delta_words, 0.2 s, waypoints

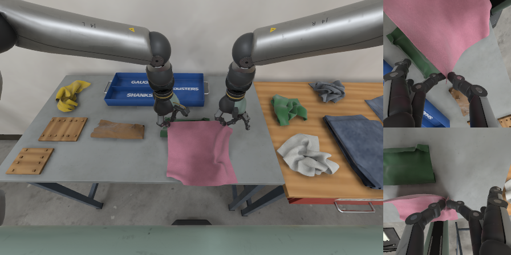R 141 517 391, 1 100 0, 100 -1 0, 0, tips 0 -11 143, 23 88 141, 0 5 144, -23 78 145. L -88 517 392, 1 100 -1, -62 -1 -79, 0, tips 0 9 144, 23 -77 146, 0 -7 146, -23 -78 145. Base. Head 0 54. Camera 664, 0 81 58, 100 0 0

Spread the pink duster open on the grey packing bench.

R up 8 near 4t500512495i500502499m500484492r500500500 L up 8 near 4t500488495i500500499m500521489r500500500 B500500500 E499500
